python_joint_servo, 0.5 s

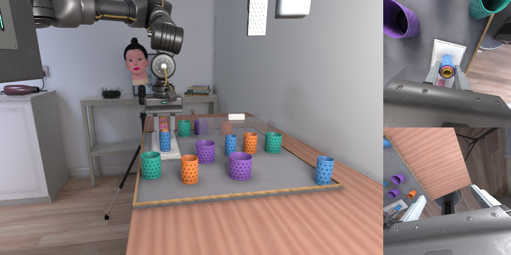R joints 124 11 -118 82 -74 36 158, 574 -136 1134, 0 0 -100, 0 -100 0, 110. L joints 97 49 -121 128 -66 -12 87, 388 324 873, 0 0 -100, -98 -22 0, 34. Torso joints 754. Camera 517 -375 1094, -6 96 -27, 100 6 -1
right.servo_j([2.165, 0.186, -2.062, 1.433, -1.294, 0.626, 2.759])
right.gripper.move(0.110)
left.servo_j([1.689, 0.863, -2.114, 2.230, -1.159, -0.206, 1.520])
left.gripper.move(0.034)
torso.move(0.754)

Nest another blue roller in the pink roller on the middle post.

left.servo_j([1.701, 0.866, -2.110, 2.238, -1.167, -0.197, 1.527])
left.gripper.move(0.050)
